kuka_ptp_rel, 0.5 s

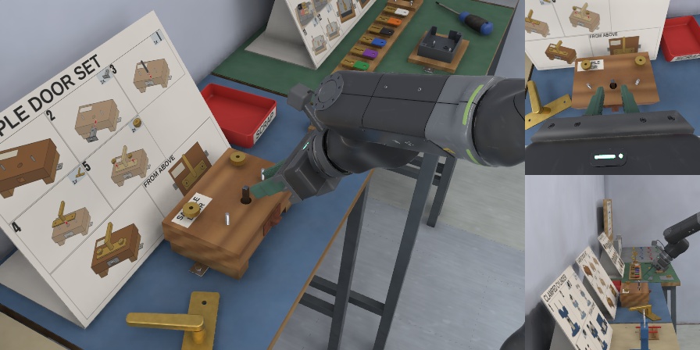R joints -13 13 103 45 29 118, 507 138 126, 53 48 -70, 67 -74 0, 30. Torso joints 378. Base. Camera -51 343 688, 69 -25 -68, -34 -94 0

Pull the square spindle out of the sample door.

PTP_REL {A1 -2.17, A2 5.92, A3 -1.89, A4 3.34, A5 -4.27, A6 -3.12}
GRIP(24.7)
